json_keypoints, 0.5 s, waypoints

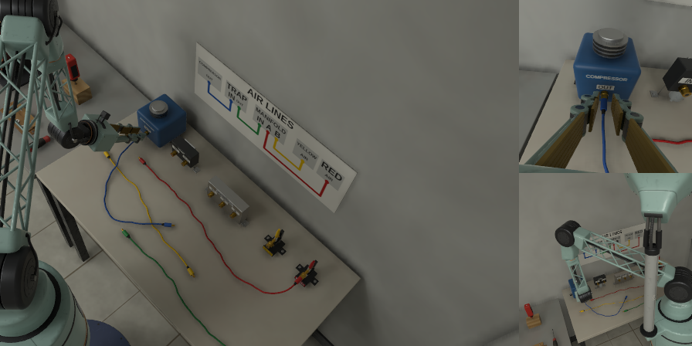R 703 409 904, 77 -5 -63, -6 -100 0, 26. Base. Camera 46 -584 2455, 48 29 -83, 68 -72 14
{"arm": {"points": [610.3, 414.3, 980.2, 704.4, 431.9, 904.2, 701.4, 385.6, 904.0]}, "base": [0.0, 0.0, 0.000]}

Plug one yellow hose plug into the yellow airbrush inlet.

{"arm": {"points": [558.9, 299.6, 996.3, 648.4, 268.5, 918.6, 620.4, 227.8, 918.3]}}
